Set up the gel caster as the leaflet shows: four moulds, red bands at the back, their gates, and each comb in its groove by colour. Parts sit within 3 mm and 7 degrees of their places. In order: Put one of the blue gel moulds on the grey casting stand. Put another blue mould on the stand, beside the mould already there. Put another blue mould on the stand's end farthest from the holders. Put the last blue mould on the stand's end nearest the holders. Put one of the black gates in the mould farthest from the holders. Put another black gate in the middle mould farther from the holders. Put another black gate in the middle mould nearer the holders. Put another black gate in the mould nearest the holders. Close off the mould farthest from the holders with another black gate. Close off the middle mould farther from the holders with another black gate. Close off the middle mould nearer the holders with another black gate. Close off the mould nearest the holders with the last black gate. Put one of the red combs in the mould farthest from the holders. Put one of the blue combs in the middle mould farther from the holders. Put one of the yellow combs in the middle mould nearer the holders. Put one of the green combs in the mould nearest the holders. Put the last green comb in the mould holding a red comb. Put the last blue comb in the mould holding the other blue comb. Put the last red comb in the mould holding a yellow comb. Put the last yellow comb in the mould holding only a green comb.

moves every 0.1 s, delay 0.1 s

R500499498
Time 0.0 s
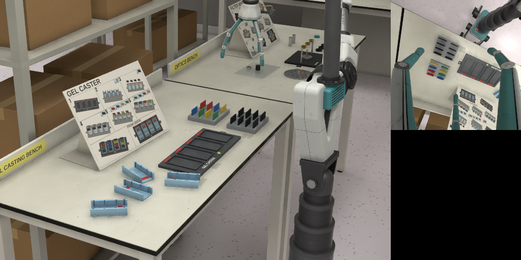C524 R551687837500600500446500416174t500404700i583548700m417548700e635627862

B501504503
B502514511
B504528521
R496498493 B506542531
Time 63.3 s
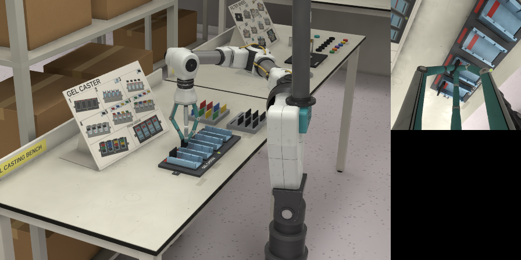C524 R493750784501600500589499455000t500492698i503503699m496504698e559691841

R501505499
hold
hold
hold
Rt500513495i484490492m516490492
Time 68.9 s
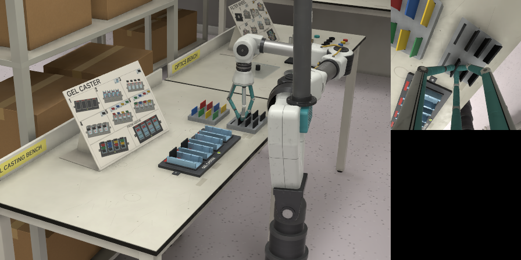C524 R548754846500600500589500455000t500492698i504504698m497504698e635688827

R495462493m529481482e493503505
R488461487
R475471475499500500500
R463484465498500500500
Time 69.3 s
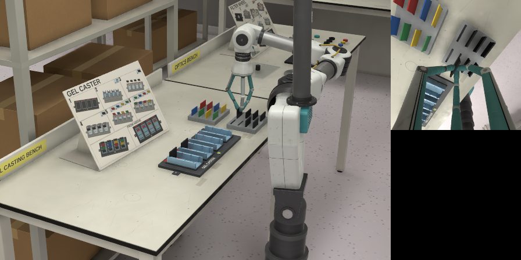C524 R545742844499600500589500454000t500492698i504504698m497504698e632688829

R456494457
R453498454498500501500
R452499453497500501500
R452499453497500502500
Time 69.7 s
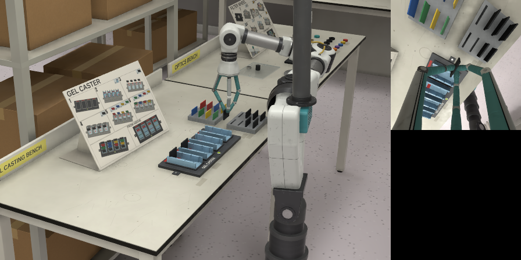C524 R530740830499600498589500454000t500492698i504504698m497504698e619688836

R452499454497500502500
R453499454
R454499455498500501500
R457501458498500501500
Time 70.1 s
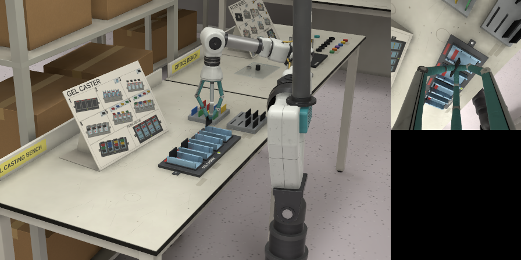C524 R513740814498600495589500454000t500492698i504504698m497504698e600688842

R468508468498500501500
R481515480e484501502
R493514491
R498508496
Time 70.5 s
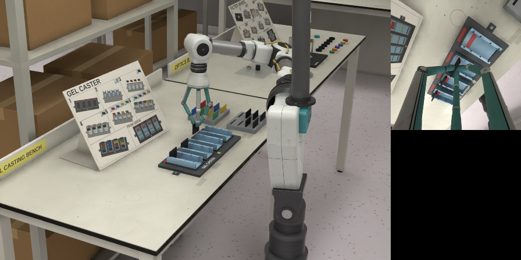C524 R502744803498600493589499454000t500492698i504504698m497504698e584690843

hold
hold
hold
R501500499499501502500
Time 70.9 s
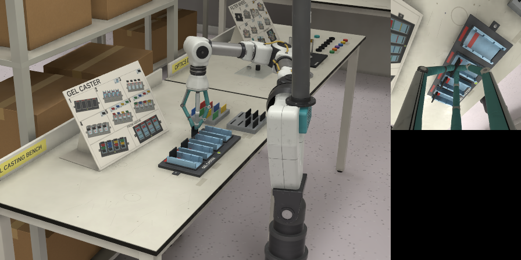C524 R502745803497600493589499454000t500492698i504504698m497504698e583689843

R502501499499501503500
R502502499
R502502499
R501502500
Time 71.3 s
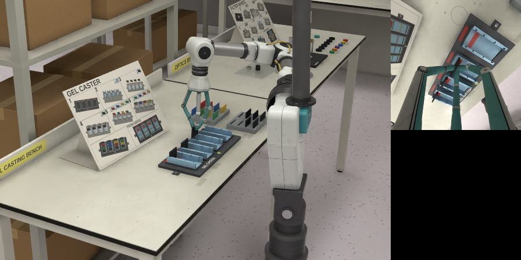C524 R502746803494600492589501454000t500492698i504504698m497504698e586689843

R501502501
R501502500501501499500
R500502498502501499500
R499503496503500498500
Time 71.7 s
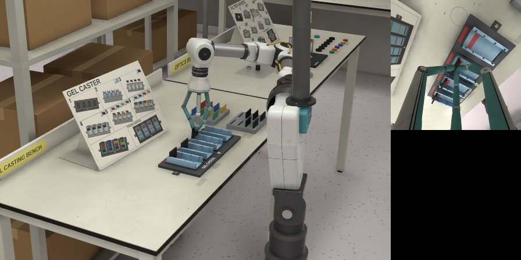C524 R502747804495600493588501453000t500492698i504504698m497504698e586690843

R499505495504500498500
R499507496505500498500
R499508496505500498500
R500508497
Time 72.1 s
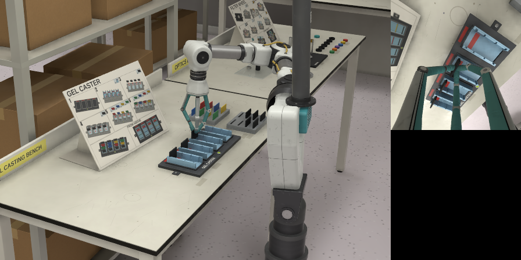C524 R502750803497600497588501453000t500492698i504504698m497504698e583690843

R501508497
R501505498
hold
hold
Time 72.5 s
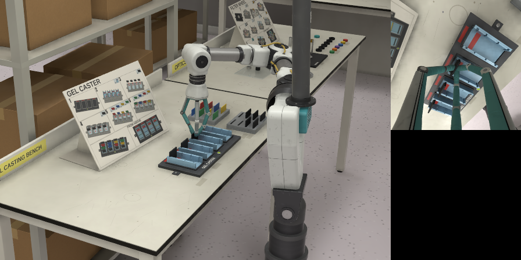C524 R502752803498600499588501453000t500492698i504504698m497504698e581691843

Rt500519493i478486489m522485488
Rt500506498i492495497m508495497
Rt500499500i501500500m499500500
Rt500499500i501501500m499501500
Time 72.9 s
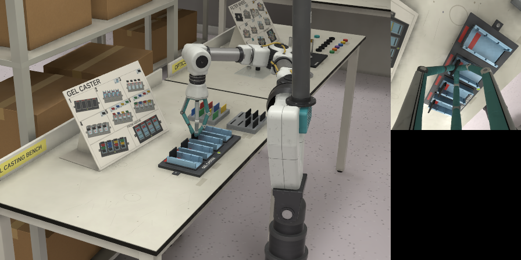C524 R502752803498600499588501453001t500491698i505504698m496505699e581691843

Rt500499500i501501500m499501500
Rt500499500i501501500m498501500
Rt500497500i503501500m497501500
Rt500497499
Rt500498500i503501500m496502500
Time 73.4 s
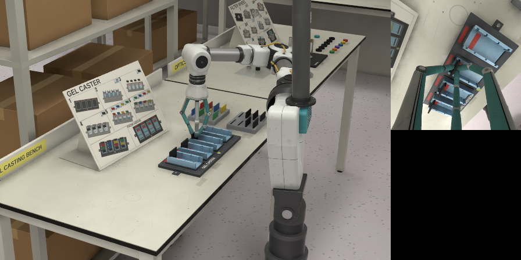C524 R502752803498600499588501453007t500488699i507506698m493506699e581691843

Rt500499501i504501501m495501500
R501497499t500499501
R501487499t500499501i503501501
R502476500
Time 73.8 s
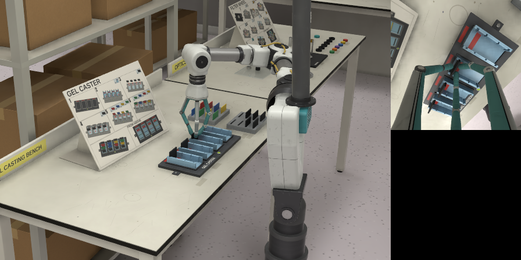C524 R502752803498600499588501453015t500486699i512507699m488508699e581691843

R509474508t500499500m499500500
R519479518i501500500m499500501
R531488531
R539494540
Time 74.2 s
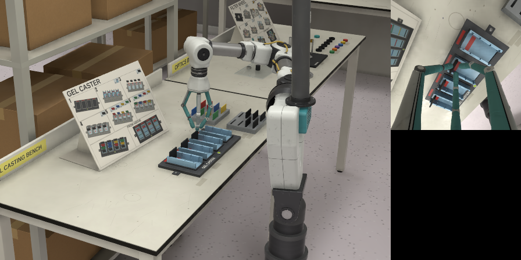C524 R504745806498600499588501453018t500484699i513508699m487508699e584689843

R543498545500500499500
R545498547
R545498547
R545498547501499499500
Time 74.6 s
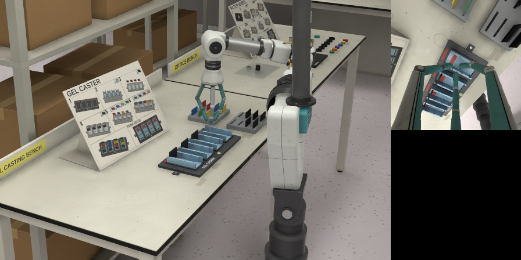C524 R518744821498600499588501453018t500484699i514508699m486508700e604689841

R545499546e547501482
R544499547e544500481
R544499546e539501481
R545498547e533500482
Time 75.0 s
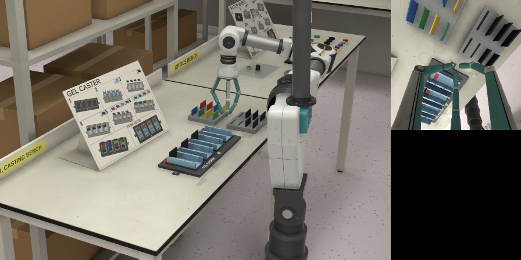C524 R534744838499600499589501454018t500484699i514508699m486508700e622688834

R545498547501500499500
R543499546
R538504540
R531509532
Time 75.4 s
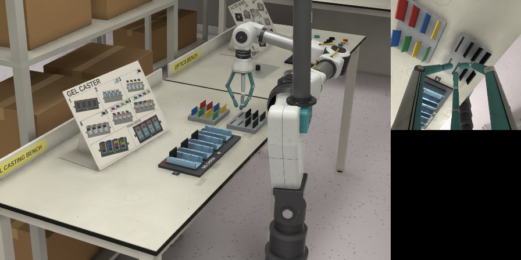C524 R549744855500600499589500454018t500484699i514508699m486508700e633688828

R520516519
R509521508e506503496
R503522501e503504498
R500519499e500504500
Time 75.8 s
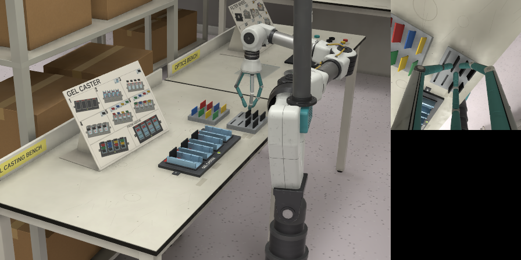C524 R557749864500600499589500454018t500484699i514508699m486508700e637687825

R500511498
R500504498
hold
hold
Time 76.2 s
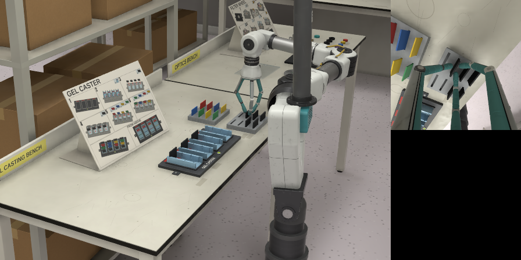C524 R557754864500600500589500454018t500484699i514508699m486508700e638688825

R500499499
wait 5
Rt500504500i496498500m505497499
hold
Rt500504500i496498500m505497500
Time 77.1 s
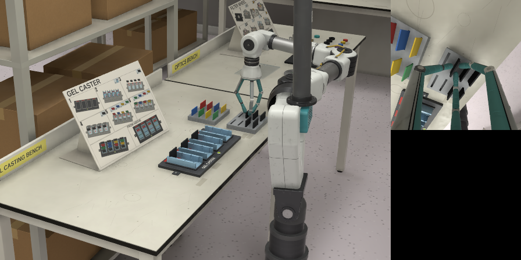C524 R557755864500600500589500454016t500485699i513508699m487507700e638688825

Rt500504500i496498500m504498500
Rt500504500i496498500m504498500
Rt500499500i496497500m500499500
R500499499i496497500m499500500
